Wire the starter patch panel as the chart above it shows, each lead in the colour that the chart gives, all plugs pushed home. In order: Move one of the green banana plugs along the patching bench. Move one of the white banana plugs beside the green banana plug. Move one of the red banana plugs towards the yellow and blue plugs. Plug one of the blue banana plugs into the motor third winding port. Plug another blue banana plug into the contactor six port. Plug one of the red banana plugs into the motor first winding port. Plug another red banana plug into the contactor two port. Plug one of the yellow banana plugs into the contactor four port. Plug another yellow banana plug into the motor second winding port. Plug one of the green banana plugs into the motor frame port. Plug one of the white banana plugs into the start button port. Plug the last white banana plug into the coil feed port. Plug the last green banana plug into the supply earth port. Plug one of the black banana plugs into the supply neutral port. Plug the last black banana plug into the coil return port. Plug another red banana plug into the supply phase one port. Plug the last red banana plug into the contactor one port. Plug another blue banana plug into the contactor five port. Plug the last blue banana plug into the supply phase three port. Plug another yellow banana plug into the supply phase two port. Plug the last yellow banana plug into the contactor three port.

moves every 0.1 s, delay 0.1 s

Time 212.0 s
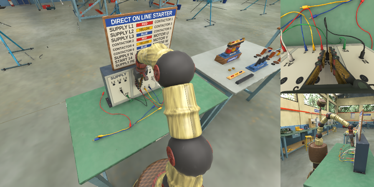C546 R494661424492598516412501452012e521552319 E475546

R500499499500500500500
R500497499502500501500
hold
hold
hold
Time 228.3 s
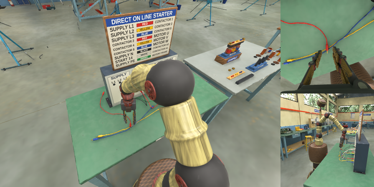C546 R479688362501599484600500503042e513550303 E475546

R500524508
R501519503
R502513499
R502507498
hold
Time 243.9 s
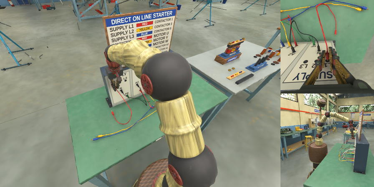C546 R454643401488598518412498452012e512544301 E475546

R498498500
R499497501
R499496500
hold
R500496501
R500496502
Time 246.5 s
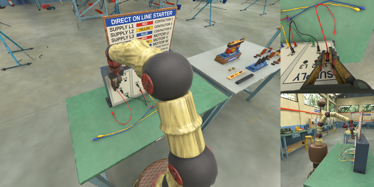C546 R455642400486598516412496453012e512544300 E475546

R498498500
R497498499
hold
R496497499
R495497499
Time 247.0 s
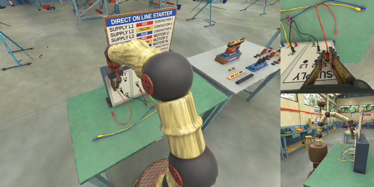C546 R454642400487598517412497452012e512543300 E475546

hold
R495497499
R494497499
R494496498
R495496499
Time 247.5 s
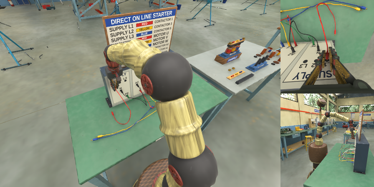C546 R454642400488598517412497453012e511544300 E475546

R497496500501500501500
R498497501501501501500
R498497502502502500500
R500498499500499500500
hold
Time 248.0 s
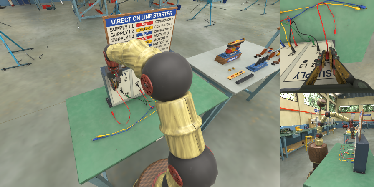C546 R454642400489598518411498455012e511544300 E475546

hold
hold
hold
R499499499
R498499501
R497499503
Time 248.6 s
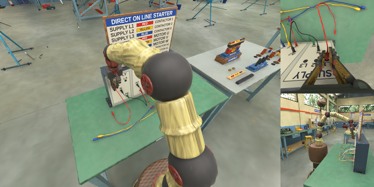C546 R454641400489598517412498453012e512544300 E475546

R496498505
R495498506
R494498508
R494498509
R493498510
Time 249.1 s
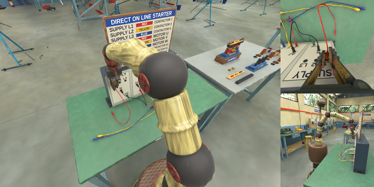C546 R453642402490598516412498453012e509545304 E475546

R493497509
R492497509
hold
hold
hold
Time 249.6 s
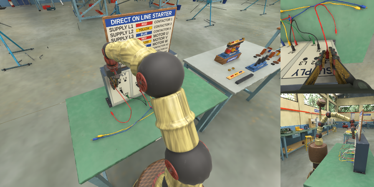C546 R452641404490598515412498453011e508546306 E475546

R495498502503500502515
R497498499503500502509
hold
hold
R497498499
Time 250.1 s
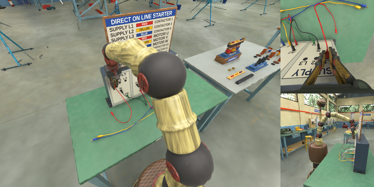C546 R452641403489598517411498454016e510545303 E475546

hold
R500497500
hold
hold
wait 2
R503489494
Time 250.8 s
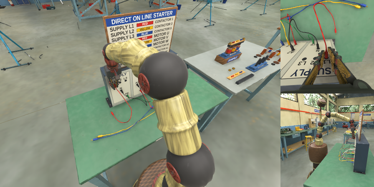C546 R453641402489598517412498453020e511544302 E475546

R505481486500499501521
R503479474500498500500
R497486465499496499500
R485501458498494498500
R477517457497493498500
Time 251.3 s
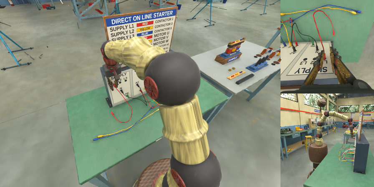C546 R452635392488598517413498450021e514540292 E475546

R477536467497494498500
R483549480498495498500
R491558496
R496560505
R499558510
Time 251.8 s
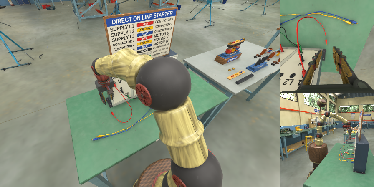C546 R443657381491599513418500443042e507545297 E475546

R499553510
R500542508
R500531506
R501519504
R501512503
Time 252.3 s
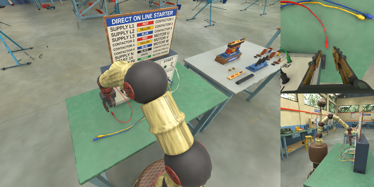C546 R442680385491599513418499443042e501553306 E475546

R501507502
R501504501
hold
hold
hold
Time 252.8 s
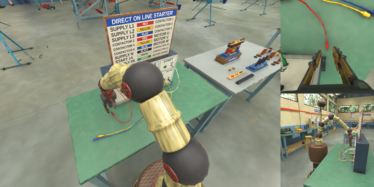C546 R442684385490599513418499443042e500554307 E475546

R505509494500499500479
R508520490
R509527489500499499500
R506523493
R504520495500499500500
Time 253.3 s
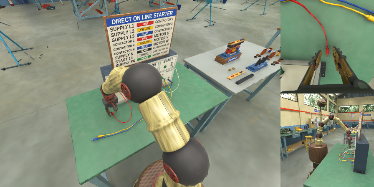C546 R444693382491599513419500442038e499556309 E475546

R502514498
R502507499
hold
R502501500500500500485
hold
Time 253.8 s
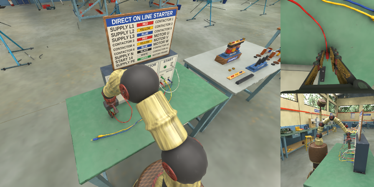C546 R444697382490599512419499442021e498558311 E475546

hold
hold
hold
hold
hold
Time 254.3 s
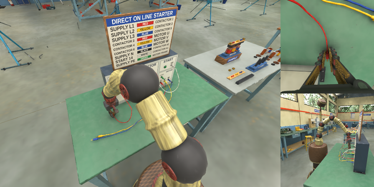C546 R444697382490599512419499442012e498558311 E475546

hold
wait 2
R503488498
R504474495
R504455492
R506445489500501500500
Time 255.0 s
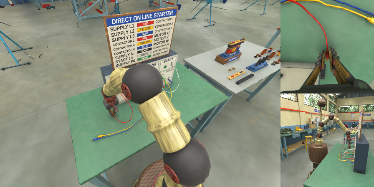C546 R445688380490599513419500442012e501553305 E475546

R507438488
R508436488500502500500
R508435488500502500500
R509434489500502500500
R514435491500502500500
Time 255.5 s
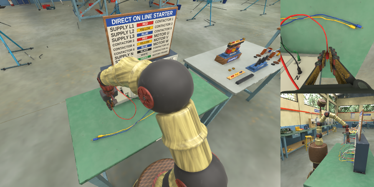C546 R448657374490598515417500444012e513541289 E475546

R521437495500503499500
R532444502
R543453510500502500500
R552467518500502500500
R557477524500503500500
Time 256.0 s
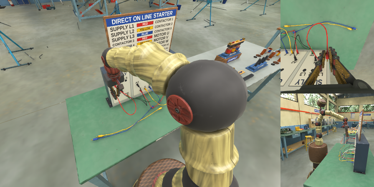C546 R465632377490598516415500447012e524536279 E475546

R558488529
R558494532501502499500
R558499533501503499500
R557502534
R554506537501502499500
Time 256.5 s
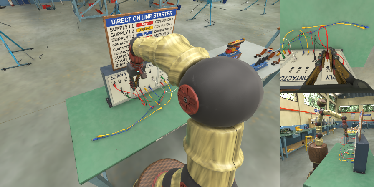C546 R494630392490598516413500450012e528536283 E475546

R548511542501502499500
R533518546
R516523548501501500500
R502521541
R495515531
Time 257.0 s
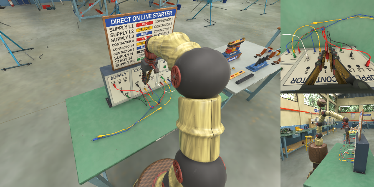C546 R507639414491598516412499452012e528542302 E475546

R494507520
R495502512
R496499507
R497499504
hold
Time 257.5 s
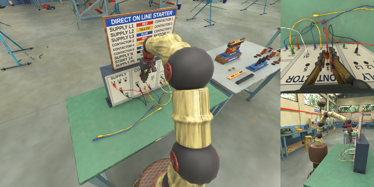C546 R505641421491598517412500452012e527545308 E475546

hold
R500499499
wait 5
R499498498
hold
hold
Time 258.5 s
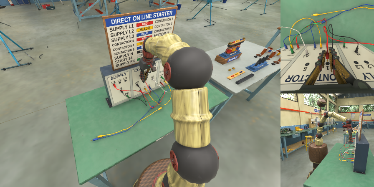C546 R504641421491598517412500452012e526545308 E475546

hold
hold
hold
hold
hold
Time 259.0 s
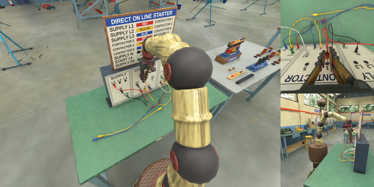C546 R504641421491598517412500452012e526545308 E475546

hold
R501498500
R501498502
R501498503
R500499504
R499499504
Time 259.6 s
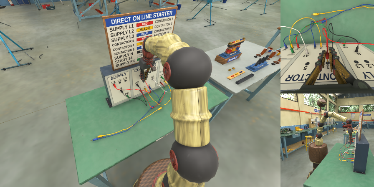C546 R504641422491598517412500452012e526546310 E475546

R498498504
R497497503
R497497503
R497498503
R497498505501500500500
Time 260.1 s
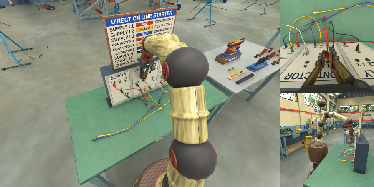C546 R503641424491598516412500452012e526547312 E475546

R497498507
R498497507
R498497506
R499496506
R498496507
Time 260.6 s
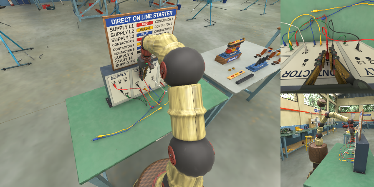C546 R502641427491598516412500452012e525548315 E475546

R497496508
R496497509
R497497508
R501498499501500500500
R502497499502500501500
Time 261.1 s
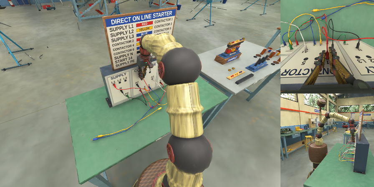C546 R501641429492599515412500452012e524549318 E475546

hold
hold
R501497499
hold
R502496499501501500514
R502496499501501500509
